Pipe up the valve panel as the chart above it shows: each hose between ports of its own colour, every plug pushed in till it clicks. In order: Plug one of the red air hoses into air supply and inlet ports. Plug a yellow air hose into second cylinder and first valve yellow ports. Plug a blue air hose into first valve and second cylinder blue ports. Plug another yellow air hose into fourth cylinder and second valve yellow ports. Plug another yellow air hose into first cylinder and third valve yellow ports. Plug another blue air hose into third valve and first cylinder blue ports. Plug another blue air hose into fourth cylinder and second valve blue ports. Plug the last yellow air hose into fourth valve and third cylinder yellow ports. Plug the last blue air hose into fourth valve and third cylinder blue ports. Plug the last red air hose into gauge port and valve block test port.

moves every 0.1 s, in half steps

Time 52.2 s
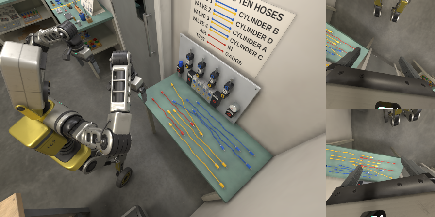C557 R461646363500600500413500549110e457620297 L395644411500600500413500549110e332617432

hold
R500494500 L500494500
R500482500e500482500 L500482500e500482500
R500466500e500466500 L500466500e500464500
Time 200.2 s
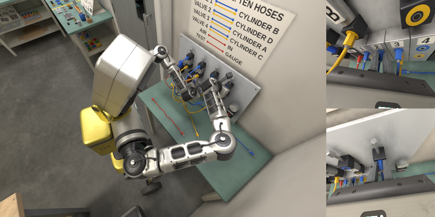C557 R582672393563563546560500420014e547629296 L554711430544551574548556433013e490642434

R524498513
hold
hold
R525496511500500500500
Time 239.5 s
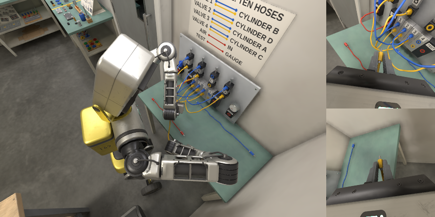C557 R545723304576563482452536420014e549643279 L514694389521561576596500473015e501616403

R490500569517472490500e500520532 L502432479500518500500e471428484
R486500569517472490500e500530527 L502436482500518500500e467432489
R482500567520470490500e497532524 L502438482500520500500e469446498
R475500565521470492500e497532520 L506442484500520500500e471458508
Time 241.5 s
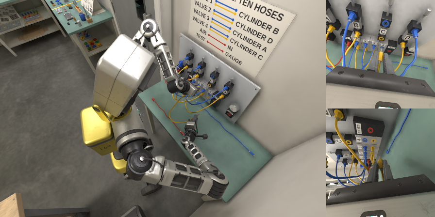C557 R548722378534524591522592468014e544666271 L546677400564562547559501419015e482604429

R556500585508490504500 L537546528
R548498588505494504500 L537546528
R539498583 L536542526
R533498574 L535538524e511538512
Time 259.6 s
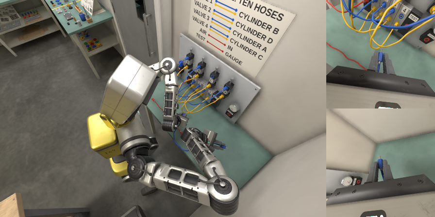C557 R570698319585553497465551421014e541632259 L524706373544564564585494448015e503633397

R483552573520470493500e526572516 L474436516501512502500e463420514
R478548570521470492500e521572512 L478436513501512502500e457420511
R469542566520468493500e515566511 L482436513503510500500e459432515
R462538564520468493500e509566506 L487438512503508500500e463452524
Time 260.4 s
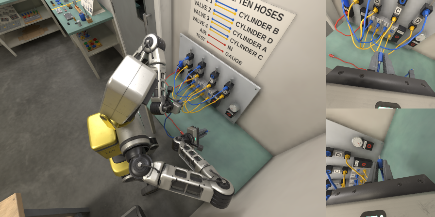C557 R554713347577539551506575434014e546660263 L519680378553562558575497434015e486609407

R451508545520470500500e491544484 L511458519501510502500
R450504543520468503500e491530484 L518464522503512500500
R449498542520468503500e497512490 L527472525503512500500
R451494542519468506500 L537480530500512500500
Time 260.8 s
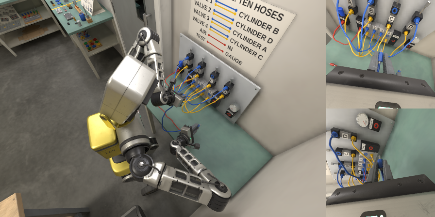C557 R543713356561531573518584449014e545667261 L524673384557562553569498428015e480607417

R462492547517468507500 L547490538500514500500
R479490550516470508500 L556496541503516500500
R505490555514472510500 L559498541503514500500
R530492562511474509500 L558498540502510499500e491530543
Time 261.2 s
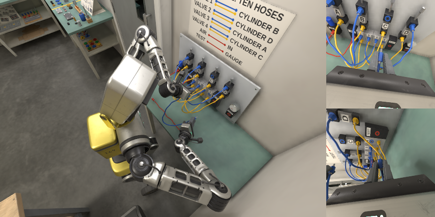C557 R541712368542525588522591464014e545667261 L536672393562562548561500421015e475610427

R547496572509478509500 L555500539500508500500e494530536
R557498580506484508500 L553500540500506500500e493522527
R556498585503490505500 L552500539e497516517
R553498588502494503500 L551500537
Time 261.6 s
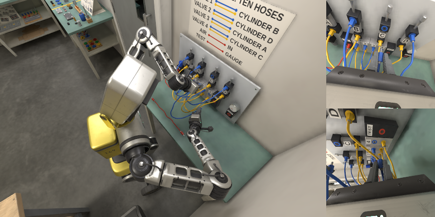C557 R552711386530523593521593470014e547666270 L548672402563562546559500419015e474616433

R546498588e510500579 L550500536
R539498583 L546500533
R530498567 L538500529
R523500550 L532498524
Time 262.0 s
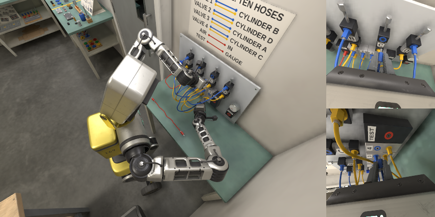C557 R560711402529523593521593471014e548667285 L557672409564562546559500419015e475619435

R515500531 L523498515
R508500519 L513500508
R504498509 L505500504
hold
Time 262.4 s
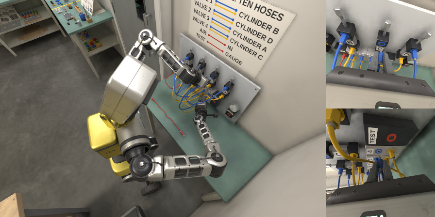C557 R562711405530523593521593471014e548668289 L560672410564562546559500419015e476620435

hold
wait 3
R507502507 L507500507
R515504514 L515500514
R516504516 L518502514
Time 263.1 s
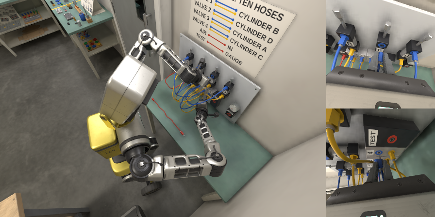C557 R563711407530523593521593471014e548669290 L561672412564562546559500419015e476621436

R515502514 L517500513
R514500512 L514500510
R513500511 L511500509
L507500507
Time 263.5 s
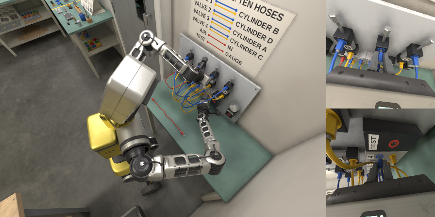C557 R566711409529523593521593471014e547670292 L564672414564562546558500419015e477621436

hold
hold
R517500510 L514500512
R527500513 L520500520
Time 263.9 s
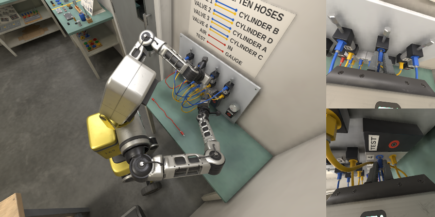C557 R566711409529523593521593471014e547670292 L565672414563562546558500419015e477622436

R529498513 L521500522
R534498513 L522500524
L521500522
R523500508 L514500517502498496500
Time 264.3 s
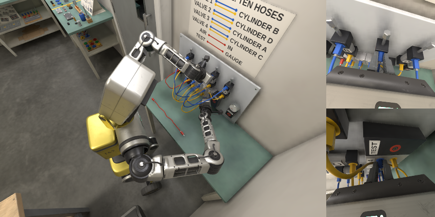C557 R568711410527523593521593471014e547672293 L566672415563563545558500418015e477623436

R512500503 L507500510
R504502502 L502500503
R501502502 L501500502
hold
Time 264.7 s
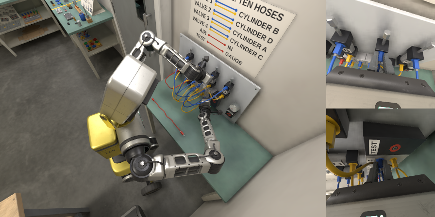C557 R568711410529523593521593471014e547671293 L566672415564562546558500419014e477622436

L502500503
hold
R501502502500500500511 L502500503502500499510
Le499494496
hold
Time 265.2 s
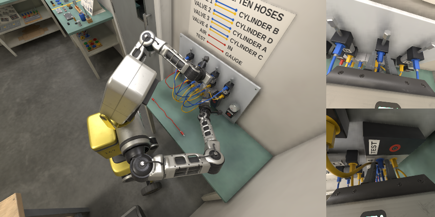C557 R568711410529522593521593471025e547671293 L566672416564561546558500419025e477622436

hold
R499500498 L499498498
R490498485 L486492490
R480496472e507476478 L473486480
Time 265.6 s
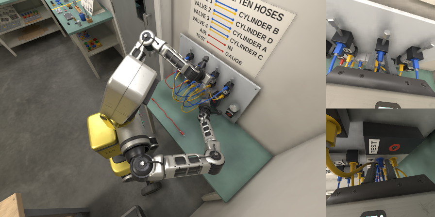C557 R567711409529522593521593471025e547671291 L565671415564561546558500419024e477621435

R477494465e506476471 L465484476
R480494465 L468486476
R488496477 L481492487
hold
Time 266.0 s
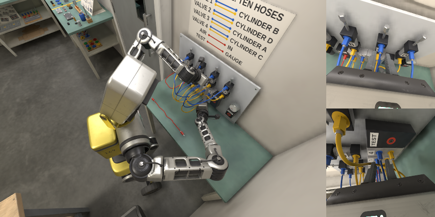C557 R563710402529522593521593471025e548667286 L559668410564561546558500419024e474618435

L500500500
hold
hold
hold
R499502498
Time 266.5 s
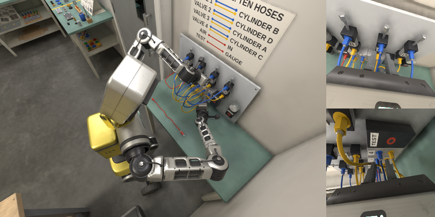C557 R563710402529523593521593471025e548667286 L559668410564561546558500419024e474618435

R501504494 L499500498
R503504490 L496500498
R503504490 L496500498
R503504490 L496500498
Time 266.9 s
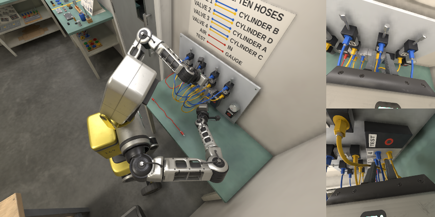C557 R563711400529522593521593471025e548668284 L558668410564561546558500419024e474618435

R502506489 L498500497498500501500
R502506489 L498500497
R503504490 L496500498
R503504490 L496500498
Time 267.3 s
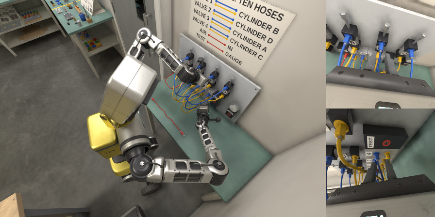C557 R564712398529522593521593471025e548669282 L557668409564562546558500419024e474618435

R503506490
R503506490 L498500497
R503504490 L496500498
R502504489 L496500498
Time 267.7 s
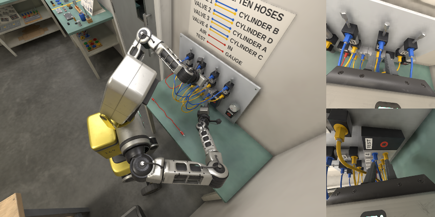C557 R564713396529522593521593471025e548670280 L557668409564562546558500419024e474618435

R502504489 L496500498
R503504490
R501504492 L498500497
R503506490 L496500498
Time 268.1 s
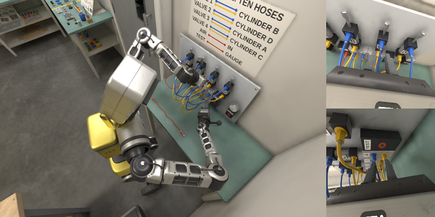C557 R565714394529523593521593471025e547671277 L556668408564562546558500419024e474618435

R503506490 L496500498
R503504490
R500504490 L498500497
R502504489
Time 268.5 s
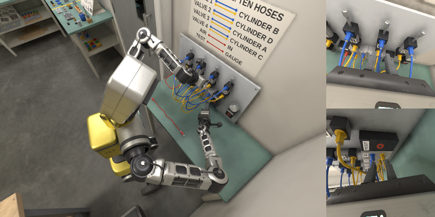C557 R565715391529523593521593471025e547673275 L556668408564562546558500419024e474617435

R503504490 L496500498
R503504490 L496500498
R503506490 L496500498
R503506490 L498500497
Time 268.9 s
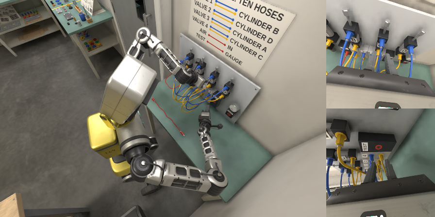C557 R566716389529523593521593471025e546674273 L555668407564562546558500419024e474617435

R503506490 L498500497
R502504489 L498500497
R502504489 L496500498
R503504490 L496500498
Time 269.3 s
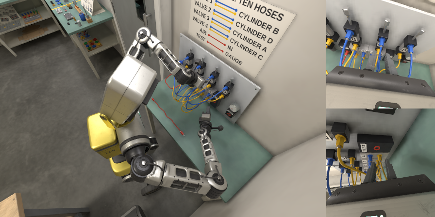C557 R567717387529523593521593471025e546675270 L554668406564562546558500419024e474617435

R503504490
R503504490 L498500497
R500504490 L496500498
R500504490e500496493 L496498498
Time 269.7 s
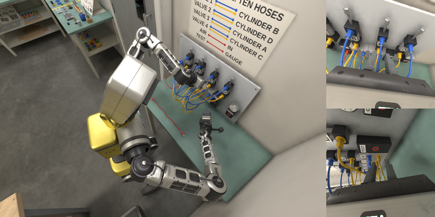C557 R567718385529523593521593471025e545676268 L553668406564562546558500419024e474617435

R503506490e500496493 L496498498
R503504490e498502494 L498500497
R500504490e497504492 L495500496
R497502490e497502490 L494500495
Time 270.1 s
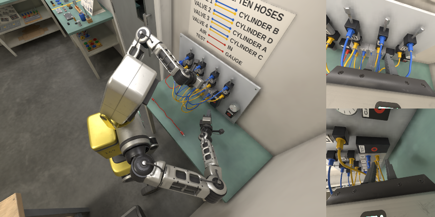C557 R567719383529522593521593471025e545676267 L552668405564562546558500419024e473617435

R496502491e497500490 L491500494
R496502491e497502492 L493500493
R495504489e497502492 L494500495
R495504489e496502488 L494502495
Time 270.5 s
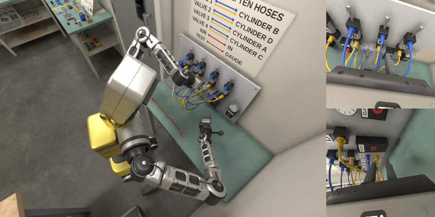C557 R566720380529523593521593471025e544676265 L551668404564562546558500419024e473616435

R496502491e496502488 L491500494
R496502491e497502492 L491500494
R494500492e497502492 L491500494
R491500491 L491500494
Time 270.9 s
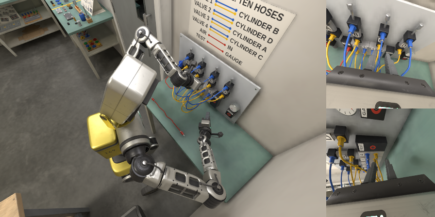C557 R565720378529523593521593471025e543677262 L549668403564562546558500419024e473616434

R491500491 L491500494
R493500493 L493500493
R493500493 L493500493
R491500491 L491500494
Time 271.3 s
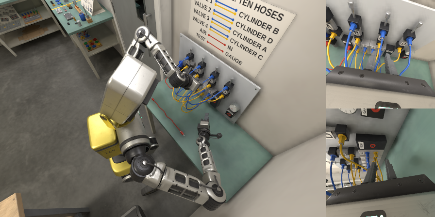C557 R563720377529522593521593471025e543677261 L547668401564562546558500419024e473615434

R491500491 L490500493
R493500493 L491500494
R493500493 L491500494
R493500493 L491500494
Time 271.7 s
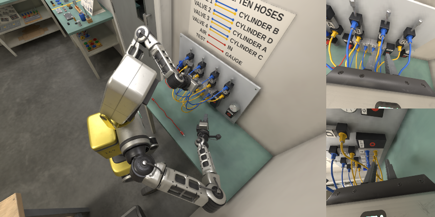C557 R561720375529523593521593471025e542676259 L545668400564562546558500419024e473615434

R491500491 L491500491
R493500493 L493500493
hold
hold
